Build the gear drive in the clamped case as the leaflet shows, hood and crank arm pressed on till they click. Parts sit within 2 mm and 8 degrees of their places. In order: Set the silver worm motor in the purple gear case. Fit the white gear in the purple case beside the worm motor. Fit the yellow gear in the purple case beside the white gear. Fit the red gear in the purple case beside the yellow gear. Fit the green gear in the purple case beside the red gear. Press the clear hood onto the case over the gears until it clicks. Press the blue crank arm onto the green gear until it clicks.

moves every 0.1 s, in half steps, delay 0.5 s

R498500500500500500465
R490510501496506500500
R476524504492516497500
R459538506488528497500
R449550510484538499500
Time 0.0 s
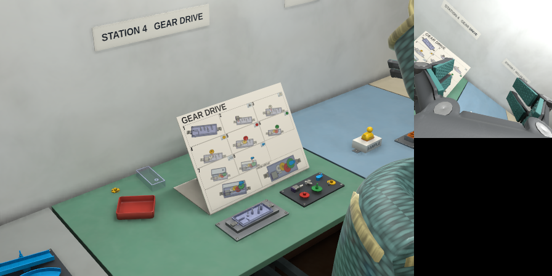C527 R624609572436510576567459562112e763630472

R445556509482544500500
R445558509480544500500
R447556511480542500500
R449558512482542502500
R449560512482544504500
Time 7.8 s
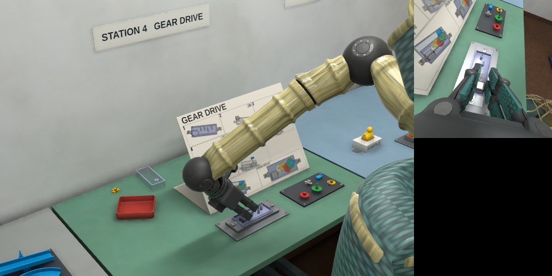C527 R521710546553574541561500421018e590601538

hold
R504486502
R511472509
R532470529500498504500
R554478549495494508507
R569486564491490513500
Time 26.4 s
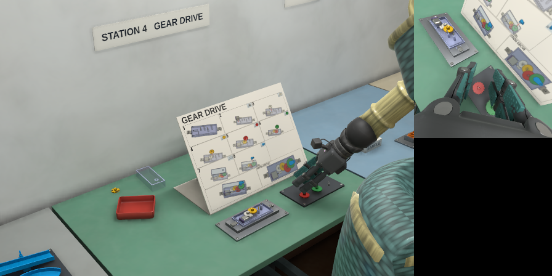C527 R565707577436575515523500597037e672573530

R500518502
hold
R500502498
hold
R500500500498502500483
hold
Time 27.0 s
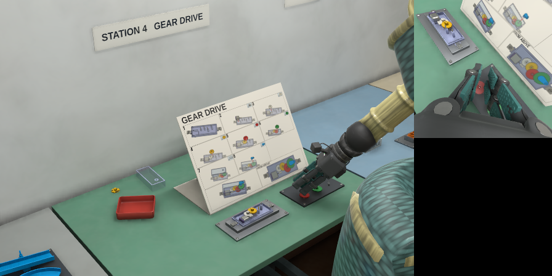C527 R565712578436575515523500597017e673578533

R500500498500500498500
R500500498
hold
hold
R498484500
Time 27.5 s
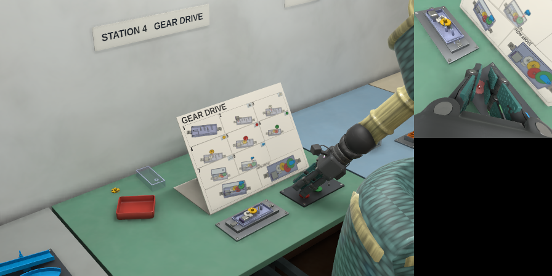C527 R566712577436575515524501597007e673578533

R496468498
R481456488
R462454477500498500500
R441462465500490500500
R426478455500482500500
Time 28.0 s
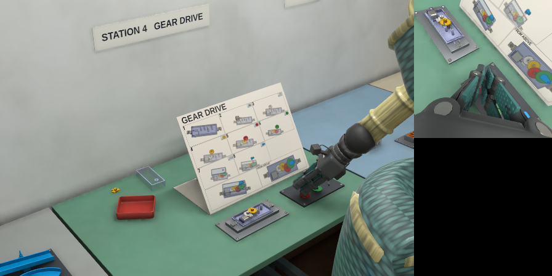C527 R566711577436576515524501597006e672576533

R416490450500480500500
R416496448500480500500
R418500449500478500500
R422502451500480500500
R433508460500486500500
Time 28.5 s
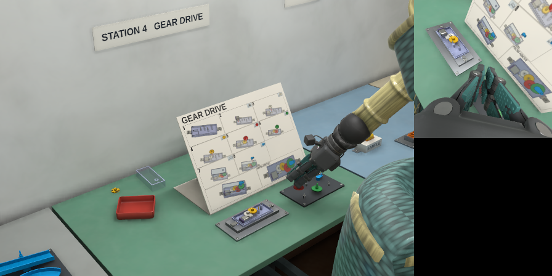C527 R556701571436576512519501598006e660566528

R450512470500492502500
R472514481
R489514493
hold
hold
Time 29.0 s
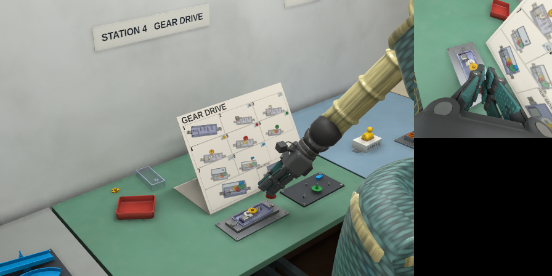C527 R534701558435576500500500600006e641565529

hold
R500500498
R500506500
R500510500
R500510500
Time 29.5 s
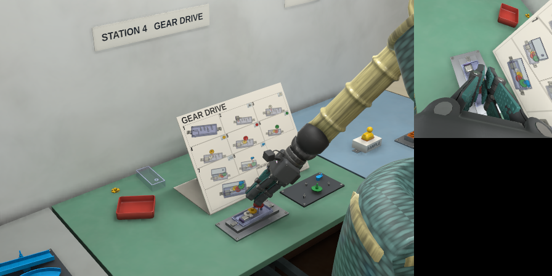C527 R529704554435576498498500600006e641569532

R500510500
R500512500
R500510500500500500510
R500506500500500500506
hold
hold
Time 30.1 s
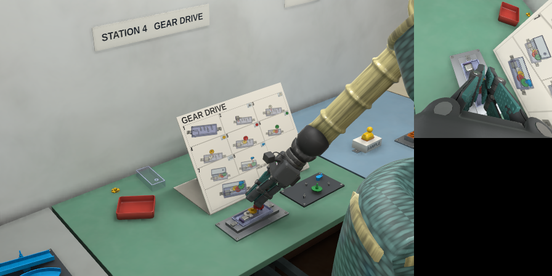C527 R529707554435576498498501600006e641571533

hold
hold
R504484502
R513470507500500500529
R536468521500504500500
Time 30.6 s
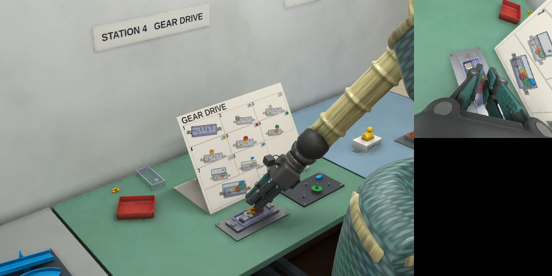C527 R529708554435576498498501600012e642573535

R563478540500510500500e546478482
R582488553500516500500e565490488
R591494558500520500500e573498490
R593496560500522500500e575502491
R593498560500522500500e573504490
R593502560500522500500e567504488
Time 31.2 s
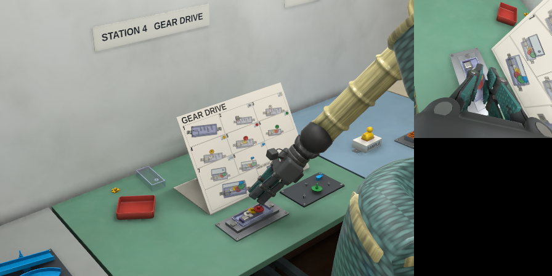C527 R537702559435576501502500600012e647567530

R593502560500522500500e561504487
R582506551502518500500e553508491
R565514542502512500500e540514498
R540520526500506498500e524518504
R517520512e513516509
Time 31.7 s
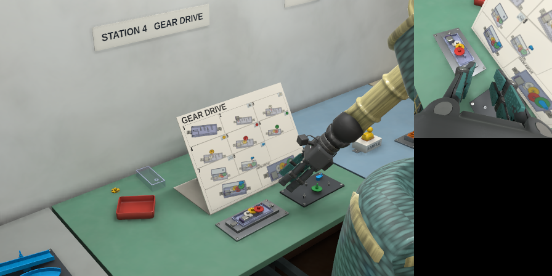C527 R559701574435575512519501598041e667567528

R504512502e505510507
Re500502502
hold
hold
hold
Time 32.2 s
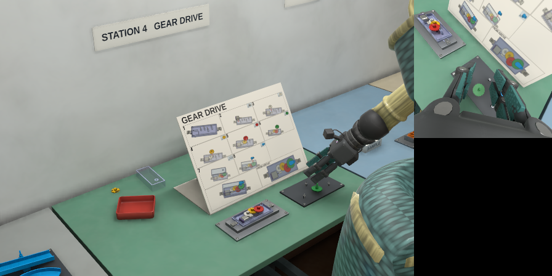C527 R577705586437575520531500595041e677571527

hold
R498516500500502500477
R498530500
R498532500
R500522500
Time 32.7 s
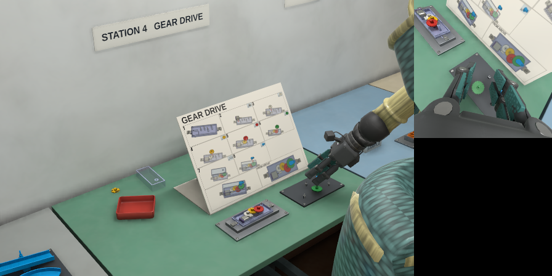C527 R577706586437575520531500595041e677571528

R500512498
hold
hold
R498498500500498500482
hold
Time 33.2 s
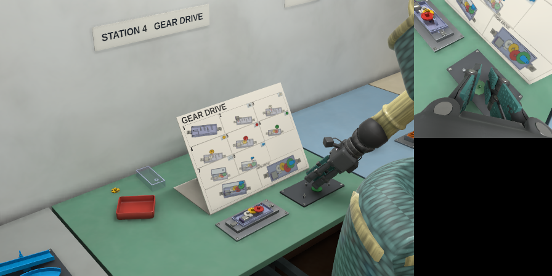C527 R577712586438575521532500595018e680578531

R500498500500500500500
R500500500
hold
hold
R498482500
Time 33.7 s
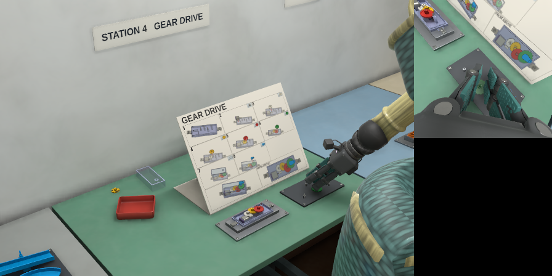C527 R576712586437575520531500595007e679578532

R494462495
R473450484500498500500
R448450469500494500500
R423464457500484498500
R410480448500474500500
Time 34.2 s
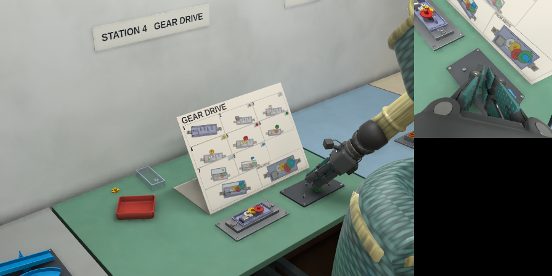C527 R576711586437575520531500595007e679577531

R404494445498472500500
R405500443498472500500
R405500443500470500500
R407500444500472502500
R418506453500478502500
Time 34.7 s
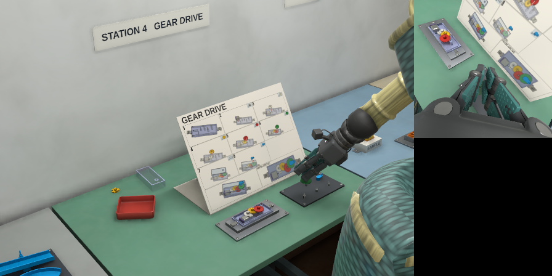C527 R561700577436575513520500598007e665566527

R435514462500486502500
R460518476500492502500
R485516491
R498510498500500500500
hold
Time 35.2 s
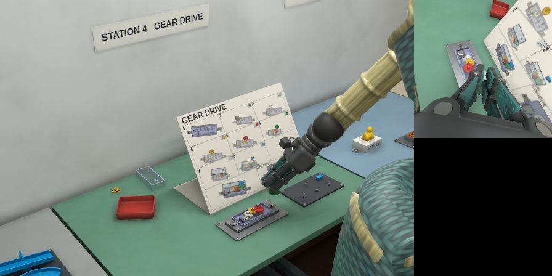C527 R537701562435576497496501600007e644565529

hold
hold
R500502500
R500506500
R498508500
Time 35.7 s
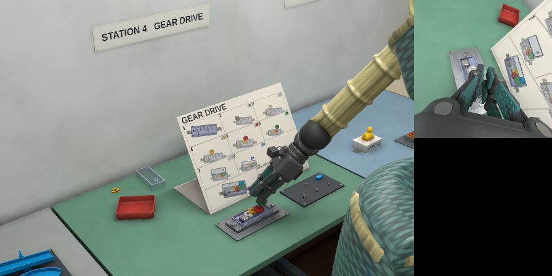C527 R531704559434575494492501600007e641569532

R498508500
R500508500
R500508500
R500506500500500500510
R500504500500500500506
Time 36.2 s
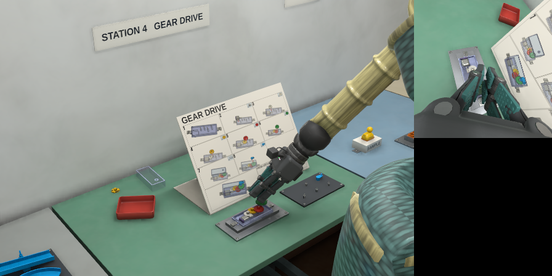C527 R531705559435575494492501600007e640570533

hold
hold
hold
hold
hold
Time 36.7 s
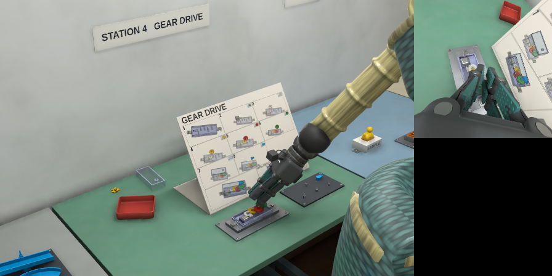C527 R531707559435575494492501600014e641571534

hold
R498480498
R498456498
R492430497
R482412496
R464408493500506500500
R447414491500514500540
R429436488500526500540
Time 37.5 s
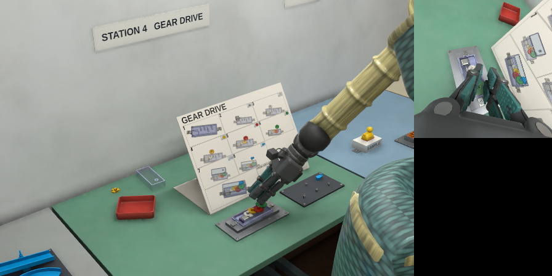C527 R531701559434575494492501600013e640567531

R415460486500534500540
R407482486500538500535
R405496486500538502500
R405500484500538502500
R405502484502538502500
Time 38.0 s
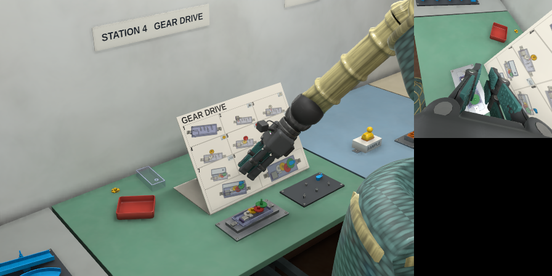C527 R520681557434575501503501600039e630550514

R403500483502540500500
R405500484500540500500
R403500483502538502500e397514457
R405504484502536502500e428536498
R417510487500530500500e457554536
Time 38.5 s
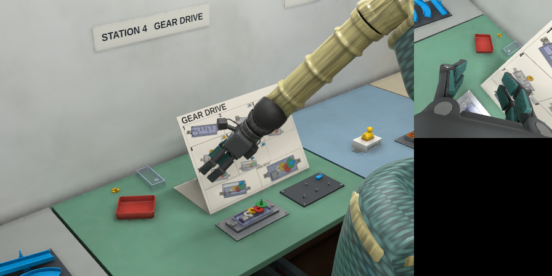C527 R494678553439575524538501593074e609550508

R431516490500522500500e471562554
R455518492e484552545
R478518496e495534532
R494510499502500502500e500516518
hold
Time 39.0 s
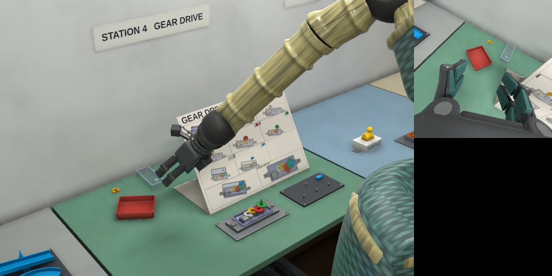C527 R467680548452575545568500573074e586557503

R500500500500500500500
hold
hold
hold
hold
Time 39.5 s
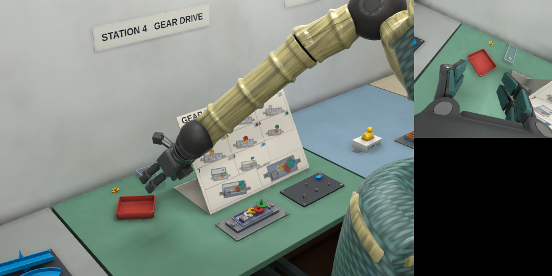C527 R463683547452575547570500571074e583565510

R493506513500508500500e498522520
R485512533500518500500e494546540
R475520554500528500500e487570551
R468522565502534500500e479586554
R468524569502536500500e473596552
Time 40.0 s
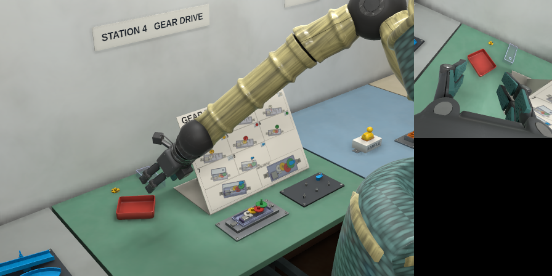C527 R463683547453575547570500571074e583565510

R470524570502536502500e468594541
R472526570502538502500e460592527
R472526572504536500516e456596520
R471530574504528500500e464602523
R477534580502520500500e474600522
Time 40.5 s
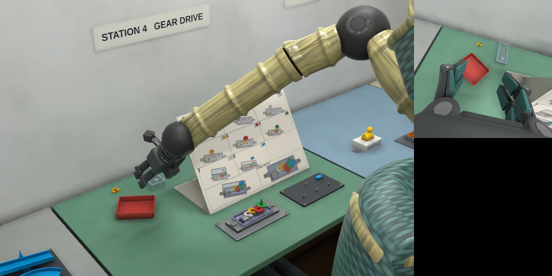C527 R455689563468575558588500548074e579584523

R486540589502510502500e482584517
R494544592
R502544589
R507544581
R507532563
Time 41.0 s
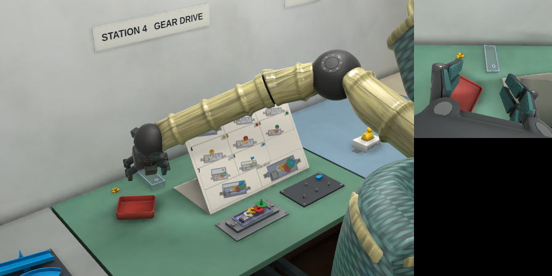C527 R448696582484575565597499524090e569611530

R505520539
R502508518
hold
hold
hold
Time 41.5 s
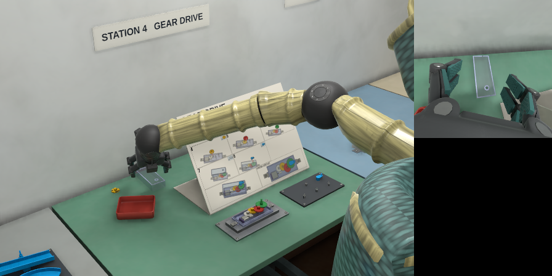C527 R448708605485574565597500523090e567628533

hold
R498514500
R496530498
R492534495
R490524497
R494514497e500530504
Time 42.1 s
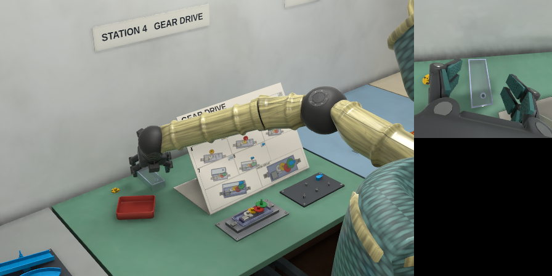C527 R449709606484574566597500523090e567629533

Re515542515
Re519544518
Re519546516
Re515550511
Re513552509
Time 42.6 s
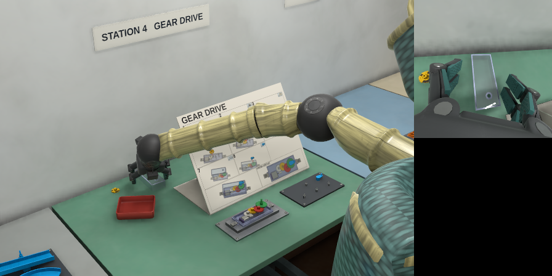C527 R447716605484574566597500523090e565636532

Re515562507
Re517584512
R502506502500502500486e506564503
R488500497e489536491
R477500488e477522484
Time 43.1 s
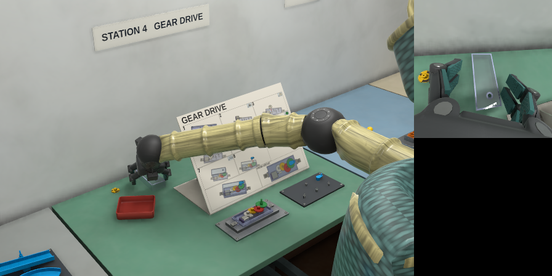C527 R447715605484574566597500523090e569645536

R473500488e472508481
R475502488e472504481
R477500488e477506482
R481500490e477502486
R488500495e489500491
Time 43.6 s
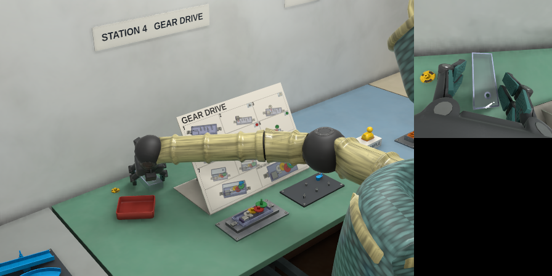C527 R444715604485574566597500523076e569659535

hold
hold
hold
R503498510500496500500
R508496519500492500488
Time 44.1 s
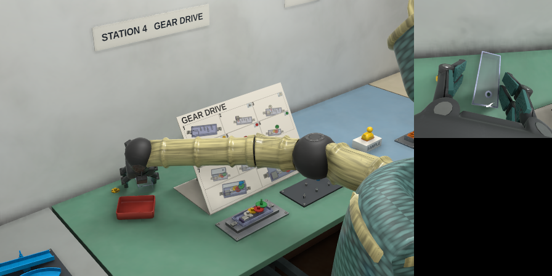C527 R439716602485574566597500523076e563660531

R510498523500494500500
R508498521500494500500
R501500514
R501502510
R500502504
